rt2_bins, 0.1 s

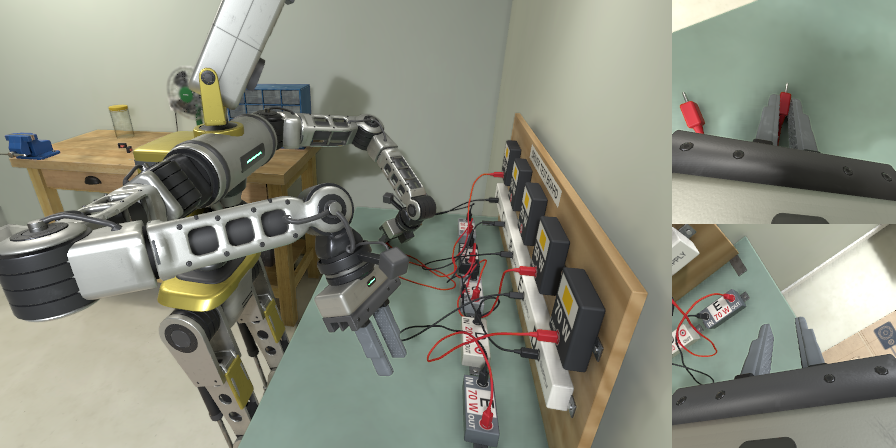R 452 -380 1083, 44 -17 -88, -36 -93 0, 27. L 357 328 868, -50 45 -74, 67 74 0, 12. Base. Camera 491 -785 1474, -22 87 -44, 97 24 -3

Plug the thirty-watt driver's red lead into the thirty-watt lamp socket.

0 128 128 128 128 128 128 193 128 128 133 128 127 124 255 128 128 128
